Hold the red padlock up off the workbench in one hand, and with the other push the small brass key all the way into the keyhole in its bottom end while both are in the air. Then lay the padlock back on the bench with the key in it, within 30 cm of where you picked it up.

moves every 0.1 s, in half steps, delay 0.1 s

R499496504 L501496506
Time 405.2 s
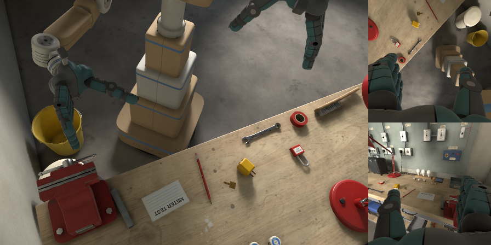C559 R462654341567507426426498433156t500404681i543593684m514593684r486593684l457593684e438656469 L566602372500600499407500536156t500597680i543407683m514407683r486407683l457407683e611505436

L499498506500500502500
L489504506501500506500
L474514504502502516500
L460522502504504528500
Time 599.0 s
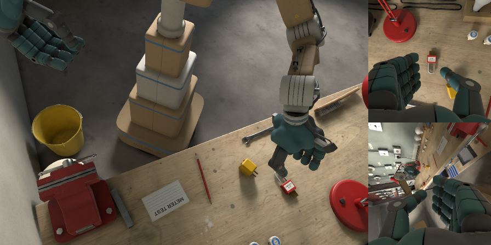C559 R442625371582549469454587518014t500479680i543519684m514519684r486519684l457519684e400634462 L602672321535587466418511444054t500542681i543462684m514462684r486462684l457462684e614634417

L491490509
L497496505
hold
hold
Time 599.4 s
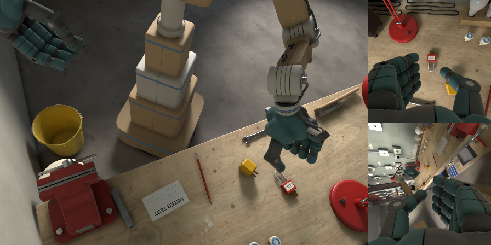C559 R442625371582549469454587518014t500479680i543519684m514519684r486519684l457519684e400634462 L600670323539584462419512443054t500542681i543462684m514462684r486462684l457462684e613636418

hold
hold
hold
hold
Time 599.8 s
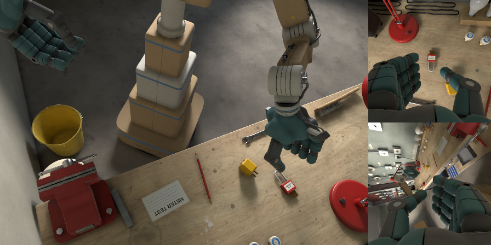C559 R442625371581549469454587518014t500479680i543519684m514519684r486519684l457519684e400634462 L600670323539584463419512443054t500542681i543462684m514462684r486462684l457462684e613636418

hold
hold
hold
hold
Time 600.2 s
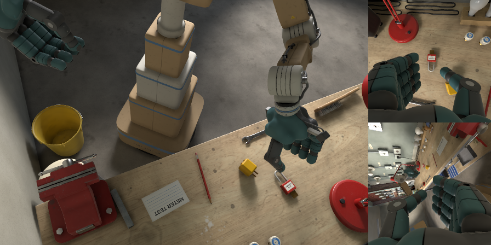C559 R442625371581549469454587518014t500479680i543519684m514519684r486519684l457519684e400634462 L600670323539584463419512443054t500542681i543462684m514462684r486462684l457462684e613636418

done
